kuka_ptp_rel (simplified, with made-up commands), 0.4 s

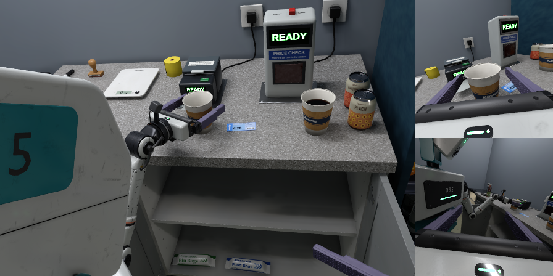R joints 32 34 -3 116 -51 85 -42, 332 -87 1065, -24 97 -7, 97 24 5, 128. L joints 15 21 31 119 -159 58 -3, 565 526 994, 94 32 -10, 32 -95 0, 128. Torso joints 245. Camera 129 -267 1553, 38 70 -61, 82 -56 -13

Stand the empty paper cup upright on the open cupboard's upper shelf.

L: PTP_REL {A1 0.09, A2 -0.31, A3 -0.09, A4 0.07, A5 -0.74, A6 -0.03, A7 0.21}
L: GRIP(88.0)
